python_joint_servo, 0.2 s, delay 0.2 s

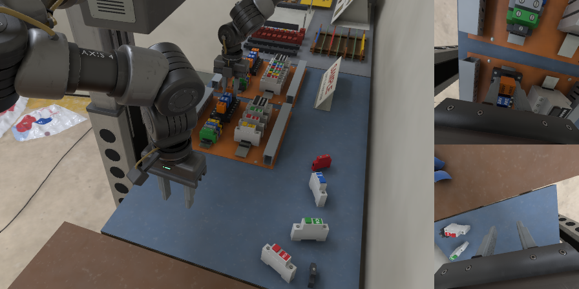R joints 93 80 -120 130 -69 -16 -126, 301 -461 173, 0 0 -100, -99 13 0, 42. L joints 71 9 -126 126 -66 -39 -69, 255 123 59, -1 -3 -100, 100 -5 0, 27. Torso joints 920. Base. Camera 505 -871 712, -21 72 -66, 96 29 1
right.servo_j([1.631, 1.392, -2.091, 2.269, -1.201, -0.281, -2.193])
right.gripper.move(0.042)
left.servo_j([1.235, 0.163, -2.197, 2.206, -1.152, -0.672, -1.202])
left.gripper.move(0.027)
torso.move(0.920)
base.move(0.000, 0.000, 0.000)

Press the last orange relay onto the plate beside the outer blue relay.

right.servo_j([1.632, 1.387, -2.090, 2.264, -1.202, -0.277, -2.193])
left.servo_j([1.201, 0.136, -2.208, 2.130, -1.157, -0.662, -1.225])
left.gripper.move(0.015)
